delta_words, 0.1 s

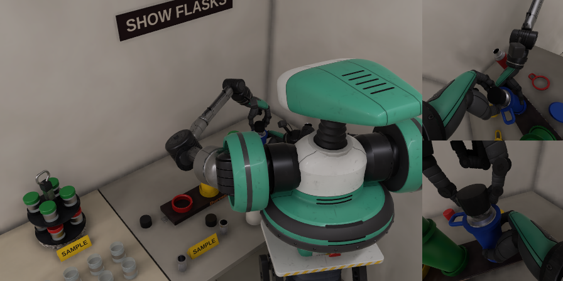R 155 1021 1298, -72 69 -9, -13 0 99, 52, tips 15 12 125, 25 78 126, 7 80 125, -10 43 56, -22 41 51. L 153 901 1299, -1 100 -1, -87 -1 -49, 32, tips 15 -22 124, 24 -72 126, 6 -65 125, -10 -40 62, -21 -39 56. Base. Camera 1116, -2 60 80, 100 3 0

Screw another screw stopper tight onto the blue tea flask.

R right 1 down 1 away 1 tipaway 0 close 15t503536491i498483497m499483496r500500500l501500501 L right 1 up 1 cw 28 close 15t502480495i498516497m500509497r500500497l500500499 B500500500
